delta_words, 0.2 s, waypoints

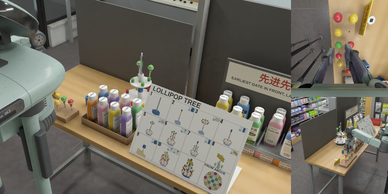R -439 814 1280, 1 100 0, 55 -1 84, 31. Base. Camera 946, 2 55 83, 100 -4 0

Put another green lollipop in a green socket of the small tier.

R left 5 down 15 near 1 tipleft 1 B500500500
